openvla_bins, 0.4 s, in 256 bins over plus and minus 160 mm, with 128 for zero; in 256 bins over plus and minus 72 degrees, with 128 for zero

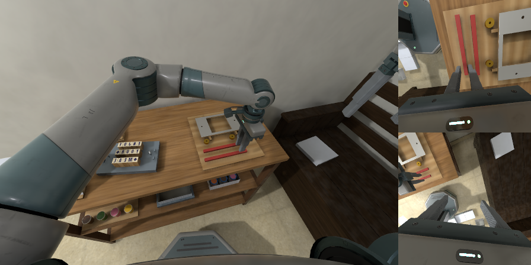R 448 -46 384, 0 65 76, 97 18 -15, 102. L 176 56 636, 0 65 76, -25 -74 63, 23. Base. Camera 589, 0 -65 -76

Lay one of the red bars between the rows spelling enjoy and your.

128 128 128 128 128 128 203 133 134 137 128 128 128 46 128 128 128
